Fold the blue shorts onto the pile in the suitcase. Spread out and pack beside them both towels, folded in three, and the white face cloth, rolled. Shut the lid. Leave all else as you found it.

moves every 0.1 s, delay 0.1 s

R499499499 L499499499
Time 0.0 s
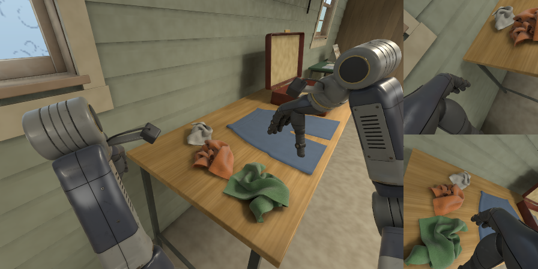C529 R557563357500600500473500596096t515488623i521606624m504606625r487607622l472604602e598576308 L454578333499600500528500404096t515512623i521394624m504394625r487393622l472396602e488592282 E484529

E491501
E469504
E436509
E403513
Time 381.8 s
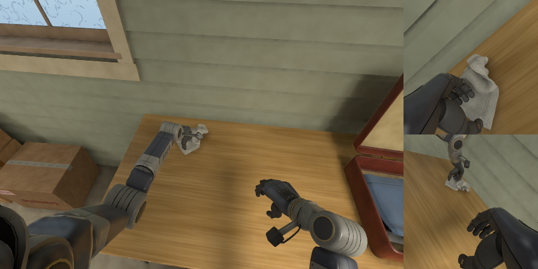C549 R550642306496599513471486595045t515517624i521577625m504577625r488578622l472579609e540628209 L483680394500600500479500402042t515482624i521425625m504425625r487424622l473422609e452620295 E509549

hold
hold
hold
L501503499
L501508498
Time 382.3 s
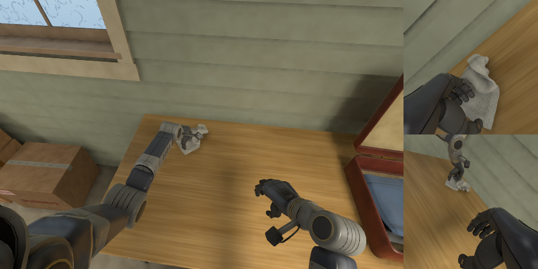C549 R550643306496599513471486595045t515517624i521577625m504577625r488578622l472579609e541628209 L483680394500600500479500402042t515482624i521425625m504425625r487424622l473422609e452620295 E509549

L501512498
L501513499
L501511499
L500509498
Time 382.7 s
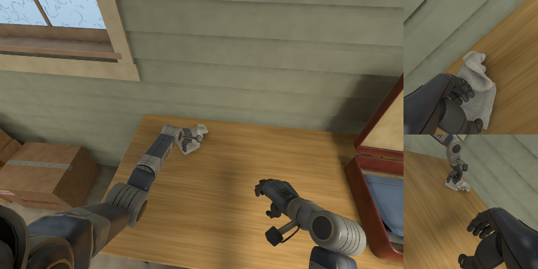C549 R550643306496599513471486595045t515517624i521577625m504577625r488578622l472579609e541628210 L483685394500600500479500402042t515482624i521425625m504425625r487424622l473422609e453619296 E509549

L500505498
Lm500499500
hold
hold
L500500499
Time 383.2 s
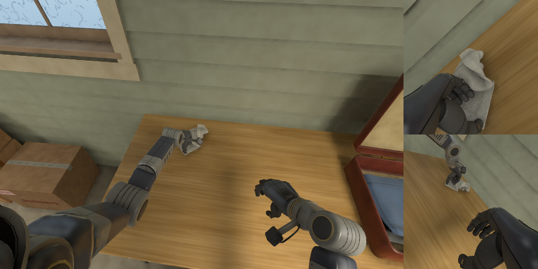C549 R550643306496599513471486595045t515517624i521577625m504577625r488578622l472579609e541628210 L483688394500600500479500402042t515482624i521425625m504424625r487424622l473422609e454619296 E509549

L500501499
L500502499
L500503499
L500503499
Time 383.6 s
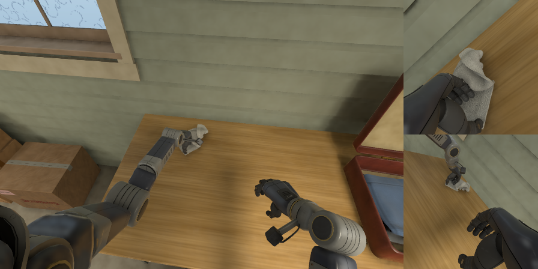C549 R550643306496599513471486595045t515517624i521577625m504577625r488578622l472579609e541628210 L483689394500600500479500402042t515482624i521425625m504424625r487424622l473422609e454619296 E509549

L500504499
hold
L500504498
hold
hold
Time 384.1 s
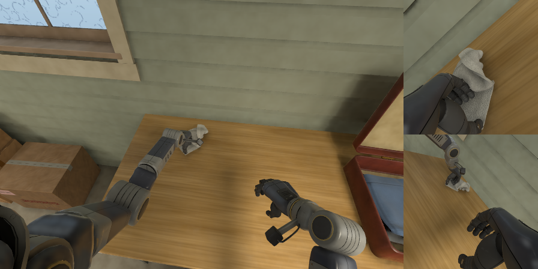C549 R550643306496599513471486595045t515517624i521577625m504577625r488578622l472579609e541628210 L483689395500600501479501402042t515482624i521426625m504425625r487424622l473422609e454618297 E509549

L500505498t500496500i500501500m500500501r500506500l500506500
Lt501485498i500507499m500503500
Lt502475494i500512498m500505499
Lt502476494i500513498m500507499r500503500l499503500
Lt501483495i500511498m500507499r500504500l499504500
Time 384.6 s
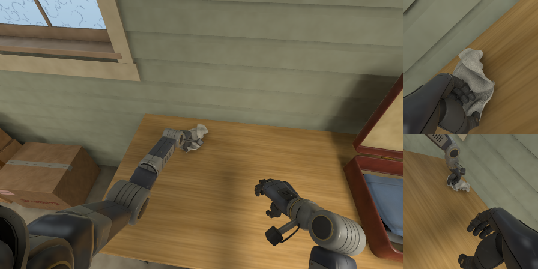C549 R550643306496599513471486595045t515517624i521577625m504577625r488578622l472579609e541628210 L484690395500600501479501402017t516464621i521434624m504430624r487430622l473428609e454618297 E509549

L499504496t500495499i500506499m500505500r500506500l500506500
L499505496t499503502i500503500r500506500l500506500
Lt499506503i500501501m500501501r500505500l500505500
Lt499507503i500500501l500504500
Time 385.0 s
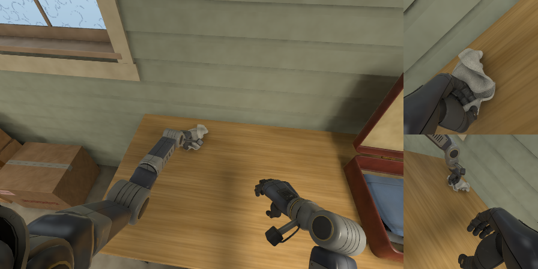C549 R550643306496599513471486595045t515517624i521577625m504577625r488578622l472579609e541628210 L484690395500600501479501402008t516460621i521439624m504436623r487437622l472435609e454618297 E509549

L498506496t499506502i500499501m500501501r500503500l500503500
Lt500505502
L498507495t500505502i500498501r500502500
Lt500504501m500499501r500501500
Lt500506501i500496501m500498501r500497500l500497500
Lt500508501i500494501m500497501r500493500l500493500
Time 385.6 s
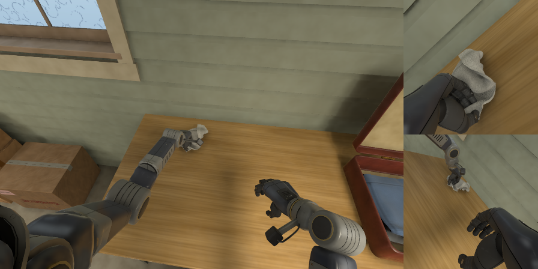C549 R550643306496599513471486595045t515517624i521577625m504577625r488578622l472579609e541628210 L484690395501600501479502402013t515466623i521439624m504436624r487440622l472438609e454618298 E509549

Li500494501m500496501r500492500l500493500
Lt500507501i500493501
L498507496t500507501i500493501m500496501
Lt500500501i500498501m500498501r500506500l500506500
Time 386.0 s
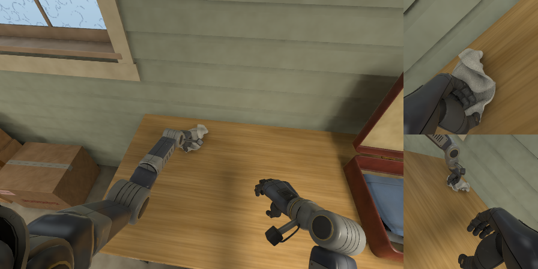C549 R550643306496599513471486595045t515517624i521577625m504577625r488578622l472579609e541628210 L484690395501600501479501402020t515470623i521436624m504435624r487432622l472431609e454618298 E509549

L499506496t501493499i500503500m500500501
Lt501485497i500507499m500503500
Lt502481494i500509497m500504499
Lt502479492i500512496m500506498r500502500l500501500
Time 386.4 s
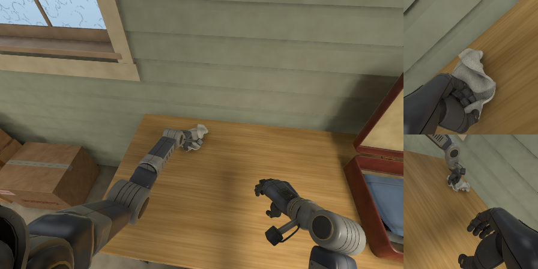C549 R550643306496599513471486595045t515517624i521577625m504577625r488578622l472579609e541628210 L484690395500600501479501402009t516461622i521439624m504436624r487438622l473437609e454618298 E509549

Lt502486494i500509497r500502500l500502500
Lt502484493i499510497m500505499
Lt502484492i499511496r500502500
L498506496t502483492i499512496m501505499l500501500
Li500513496m501506499r500502500l500502500
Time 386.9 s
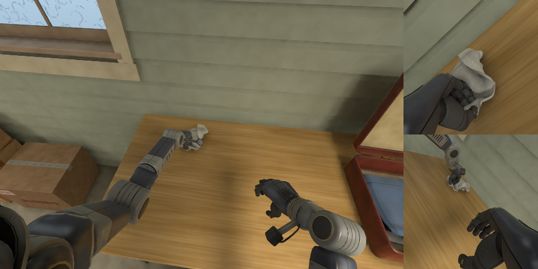C549 R550643306496599513471486595045t515517624i521577625m504577625r488578622l472579609e541628210 L484690395501600501479501402003t516457621i520440624m504439623r487441622l473439609e454618297 E509549

Lt502483492
Lt502482492
Li499513496r500501500l500501500
Lt502481491m500506498
Li499514495r500502500l500501500
L498506496t502480491l500501500
Lm500506498
hold
Ll500501500
Lm501507498
hold
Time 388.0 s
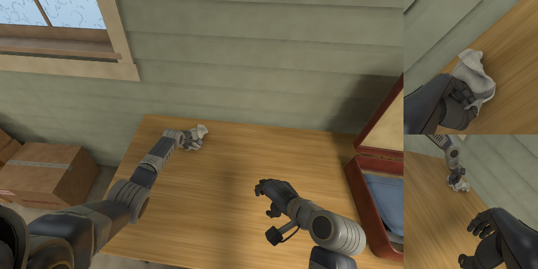C549 R550643306496599513471486595045t515517624i521577625m504577625r488578622l472579609e541628210 L484690395501600501479501402002t516458622i520441624m504440624r487444622l473443609e454618298 E509549

hold
L498500495i500515495
L498493494499500501500
L498487495501500500500t502479490r500501500
L499481495m500507498r500502500l500501500
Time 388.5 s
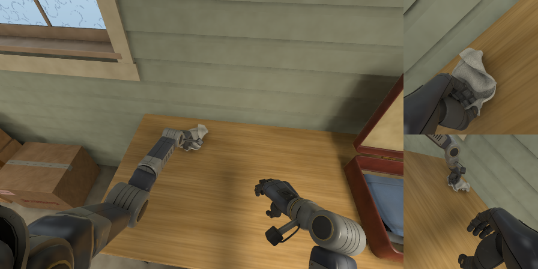C549 R550643306496599513471486595045t515517624i521577625m504577625r488578622l472579609e541628210 L483688393500600501479501402002t516458622i521441625m505441624r487444622l473443609e454619296 E509549

L499479494501501500500i499515494
L499477495502501500500t502478490i499516494m500507497
L500476494502501500500m500507497l500501500
L500475492503502499500
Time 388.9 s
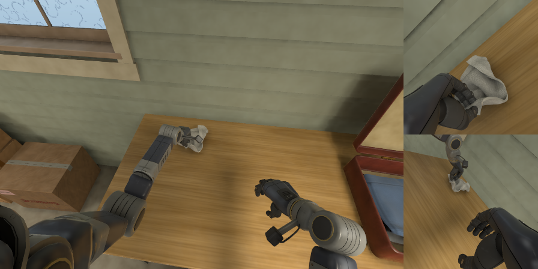C549 R550642306496599513471486595045t515517624i521577625m504577625r488578622l472579609e541628210 L483678392501600504478504402001t516458622i521441625m504441625r487446622l473444609e452622291 E509549

L500474491504503499500t502477489i499517494m500508497r500501499
L501473489504503499500l500501500
L502471487505503498500
L502471486505504498500i499517493r500501500
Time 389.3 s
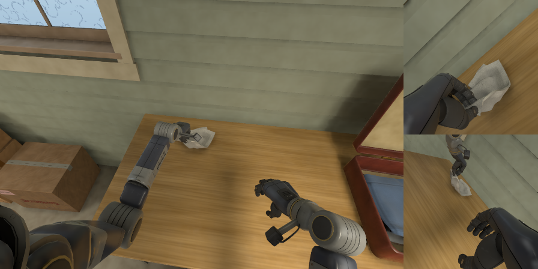C549 R550643306496599513471486595045t515517624i521577625m504577625r488578622l472579609e541628210 L484667388503599510475510404001t516458622i521441626m504442625r487446621l473445609e450626286 E509549

L503471484505504498500
L504470483505504498500
L505470482505504498500
L505470481506504499500
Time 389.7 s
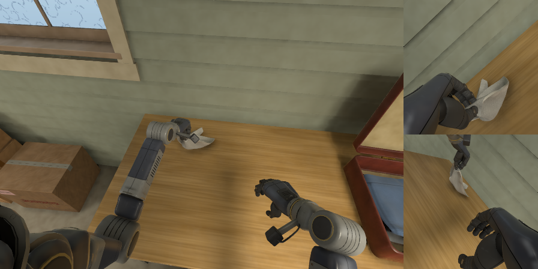C549 R550643306496599513471486595045t515517624i521577625m504577625r488578622l472579609e541628210 L485654382507598518469519407001t516458622i520441626m504442625r487447622l473445609e449629278 E509549

L505470480506504499500
L505470479506505498500
L504471479505505498500
L504471480505504498500
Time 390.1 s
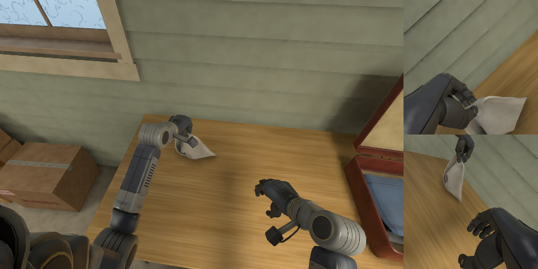C549 R550643306496599513471486595045t515517624i521577625m504577625r488578622l472579609e541628210 L488640373511596526464528411001t516457622i520441626m504442625r487447622l473445609e449631272 E509549

L504472480505504497500t502477489
L504474479505504497500
L504474479504504498500
L504475479504504498500m501508496l500501500
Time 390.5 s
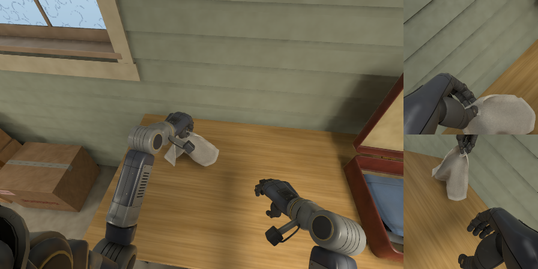C549 R550643306496599513471486595045t515517624i521577625m504577625r488578622l472579609e541628210 L490627364516593533460537416001t517457622i520441626m504442625r487447622l473445609e449633266 E509549

L505476479504504497500
L504478480504503498500
L504479480504503498500
L504481480504503498500
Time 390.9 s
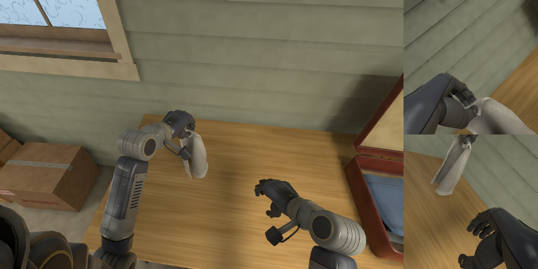C549 R550643306496599513471486595045t515517624i521577625m504577625r488578622l472579609e541628210 L492617355521590538457544421001t517457622i520441626m504442625r487447622l473446609e449633262 E509549

L503482482503503498500
L503484483503503498500
L503485484503503498500
L503486485503502499500
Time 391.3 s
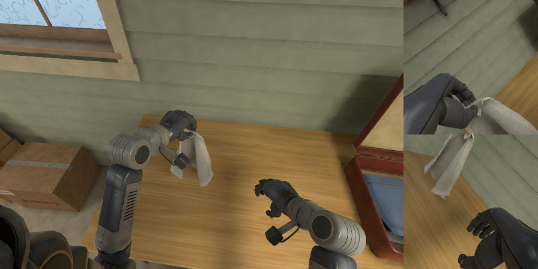C549 R550643306496599513471486595045t515517624i521577625m504577625r488578622l472579609e541628210 L493611349525587541455548425001t517457622i520440626m504442625r487447622l473446609e449634259 E509549

L503488487502502499500
L502491489502502499500
L501495493501501499500
hold
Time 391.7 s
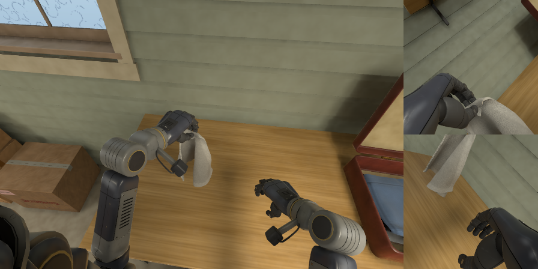C549 R550643306496599513471486595045t515517624i521577625m504577625r488578622l472579609e541628210 L494606344528586544454552428000t517456622i520440626m504442625r487447622l473446609e449634257 E509549

L500499499
hold
hold
hold
